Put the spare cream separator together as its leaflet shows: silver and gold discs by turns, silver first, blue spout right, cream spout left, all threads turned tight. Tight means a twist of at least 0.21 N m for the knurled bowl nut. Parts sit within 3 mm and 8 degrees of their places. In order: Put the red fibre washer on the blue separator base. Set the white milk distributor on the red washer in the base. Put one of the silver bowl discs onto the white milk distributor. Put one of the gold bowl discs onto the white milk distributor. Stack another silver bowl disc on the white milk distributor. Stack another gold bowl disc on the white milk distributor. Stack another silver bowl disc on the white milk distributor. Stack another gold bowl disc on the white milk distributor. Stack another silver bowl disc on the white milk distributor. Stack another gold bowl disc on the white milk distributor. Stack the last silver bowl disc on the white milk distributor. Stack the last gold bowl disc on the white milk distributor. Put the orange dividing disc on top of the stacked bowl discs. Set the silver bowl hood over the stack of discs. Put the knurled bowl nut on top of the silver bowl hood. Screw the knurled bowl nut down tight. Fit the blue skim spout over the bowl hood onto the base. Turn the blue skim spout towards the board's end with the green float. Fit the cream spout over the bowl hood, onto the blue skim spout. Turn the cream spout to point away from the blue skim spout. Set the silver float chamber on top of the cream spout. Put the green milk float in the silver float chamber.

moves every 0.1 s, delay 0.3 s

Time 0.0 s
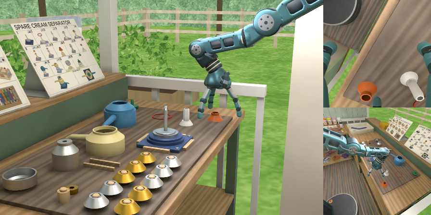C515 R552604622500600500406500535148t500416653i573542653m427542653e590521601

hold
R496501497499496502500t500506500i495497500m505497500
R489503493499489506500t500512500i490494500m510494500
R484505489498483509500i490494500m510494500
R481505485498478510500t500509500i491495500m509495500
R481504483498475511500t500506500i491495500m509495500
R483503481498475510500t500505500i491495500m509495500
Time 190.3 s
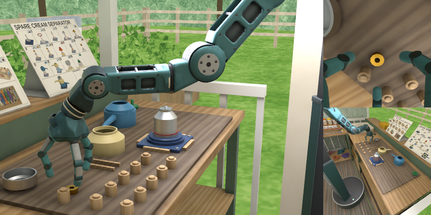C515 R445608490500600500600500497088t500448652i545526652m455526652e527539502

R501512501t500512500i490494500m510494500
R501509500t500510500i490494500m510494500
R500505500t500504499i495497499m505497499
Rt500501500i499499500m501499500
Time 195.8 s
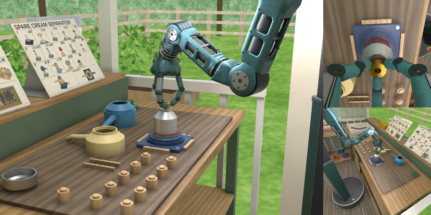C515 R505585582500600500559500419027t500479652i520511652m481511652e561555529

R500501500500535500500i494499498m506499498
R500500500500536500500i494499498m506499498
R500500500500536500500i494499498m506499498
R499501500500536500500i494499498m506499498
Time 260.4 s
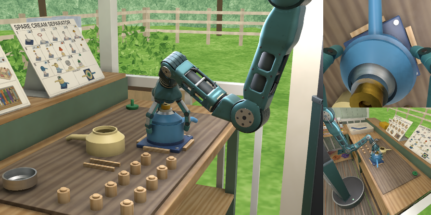C515 R505603581496598519522519404127t500426653i562536653m439535652e562578523

Rt500503501i495497501m507496501
Rt500506501i490494501m513493501
hold
R500499500m510494501
R501498500
R501498500500497500500
R501498499500491500500
R501498500500485500500
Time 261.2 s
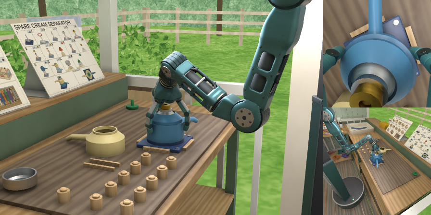C515 R505603581496598519522519404121t500430653i559534652m442534653e562578523

R501499500500479500500
R501500500500478500500
R500500501500482500500
R500500501500489501500
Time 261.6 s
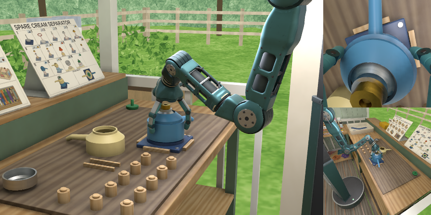C515 R505603581493598518538519409121t500430653i559534652m442534653e564579523

R500501500
R500501499500499500500
R500501499
hold
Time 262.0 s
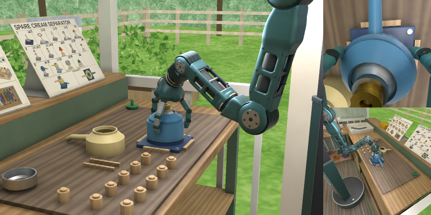C515 R505603582489598515557519420121t500430653i559534652m442534653e567580522

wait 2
Rt500503501i496498501m505497501
Rt500499500i501500500m499500500
hold
Rt500498500i501501500m499501500
Rt500498500i502501500m498501500
Rt500497500i503502500m497502500
Rt500492500i508504500m491505500
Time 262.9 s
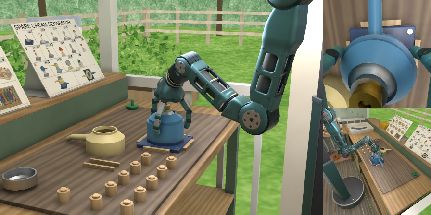C515 R505603581489598515558519421125t500427653i561535652m440535652e568580522

Rt500492500i508505500m490506500
Rm493504500
hold
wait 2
R500492500
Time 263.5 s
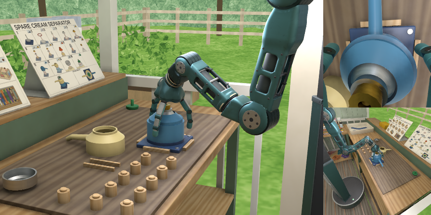C515 R505603581489598515558519420146t500419653i570540652m430541652e568580522

R500479500
R496468499500503500500
R490463497499506499500
R479468494498513498500
R467480491497521498500
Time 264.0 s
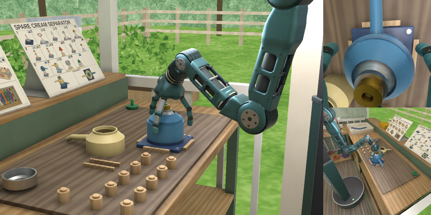C515 R505601581489598515558519420146t500418653i570541652m430541653e566579523

R460492489496525498500
R458499489495526499500
R460504489495526499500
R461508489496526500500
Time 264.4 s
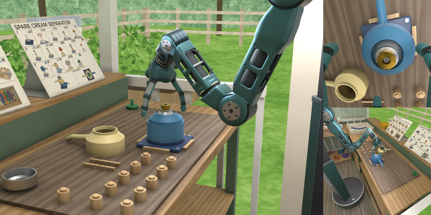C515 R497586579493599515542516410146t500418653i570541652m430541653e551574529

R462510489496526500500
R462512490496526501500
R463513490496526502500
R464514490496525502500
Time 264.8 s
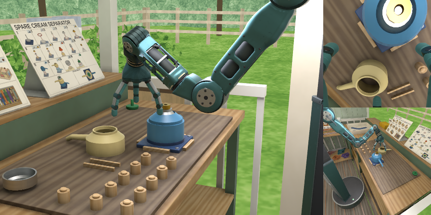C515 R479588573500600509504509400146t500418653i570541652m430541653e533565530

R469513491496522502500
R476511493497518501500
R485507496498511501500
R494503498499505501500
